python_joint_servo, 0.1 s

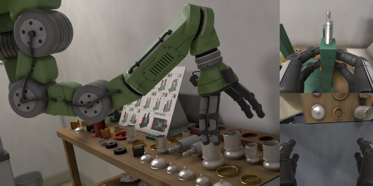R joints 45 -23 90 59 119 149 74, 378 -500 183, 15 -15 -98, 99 1 15, 126, tips 18 -74 147, 18 74 147, -18 74 147, -18 -74 147. L joints 52 10 40 33 89 -60 21, 612 578 81, 95 1 -30, 1 -100 -1, 4, tips 19 10 141, 18 -10 142, -18 -16 145, -18 18 146. Torso joints 707. Base. Camera -187 -1103 430, 48 86 -16, 85 -50 -17
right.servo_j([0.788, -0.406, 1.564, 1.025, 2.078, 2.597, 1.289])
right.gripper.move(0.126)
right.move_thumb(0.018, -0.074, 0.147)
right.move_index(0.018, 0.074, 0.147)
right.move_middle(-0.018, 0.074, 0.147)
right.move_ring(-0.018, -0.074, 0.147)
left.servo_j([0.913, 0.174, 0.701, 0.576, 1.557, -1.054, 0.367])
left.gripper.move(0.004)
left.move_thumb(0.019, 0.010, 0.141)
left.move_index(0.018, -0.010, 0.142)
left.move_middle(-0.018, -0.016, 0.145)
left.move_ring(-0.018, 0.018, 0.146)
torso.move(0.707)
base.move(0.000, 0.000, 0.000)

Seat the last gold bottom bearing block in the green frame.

right.servo_j([0.783, -0.404, 1.566, 1.021, 2.073, 2.600, 1.291])
left.servo_j([0.907, 0.185, 0.689, 0.559, 1.536, -1.050, 0.369])
left.gripper.move(0.000)
left.move_thumb(0.019, -0.011, 0.128)
left.move_index(0.018, 0.025, 0.118)
left.move_middle(-0.018, 0.027, 0.115)
left.move_ring(-0.018, -0.027, 0.115)
